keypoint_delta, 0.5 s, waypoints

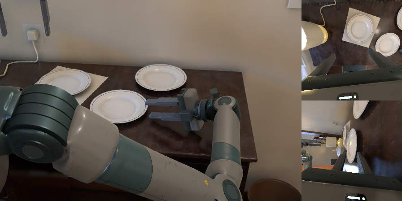R 2 734 1009, -86 28 42, 25 96 -12, 40. L -402 512 1128, 0 100 0, 100 0 2, 128. Camera 778, 0 57 82, 100 0 0

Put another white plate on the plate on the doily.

R465509517500501500500501500 L500500500
